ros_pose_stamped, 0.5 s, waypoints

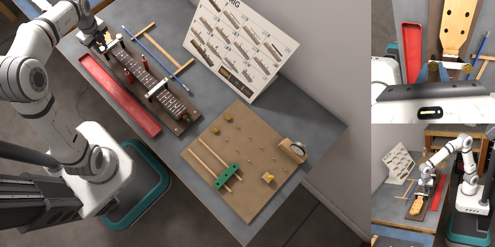R 402 321 91, 0 0 -100, 98 18 0, 25. Camera 251 -363 891, 20 23 -95, 72 -70 -2
pose: {position: {x: 0.4017, y: 0.3211, z: 0.0905}, orientation: {x: 0.640, y: 0.769, z: -0.001, w: 0.001}}
gripper: {position: 0.0247}

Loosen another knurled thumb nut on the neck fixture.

pose: {position: {x: 0.4017, y: 0.3211, z: 0.0905}, orientation: {x: 0.080, y: 0.997, z: 0.000, w: 0.001}}
gripper: {position: 0.0000}
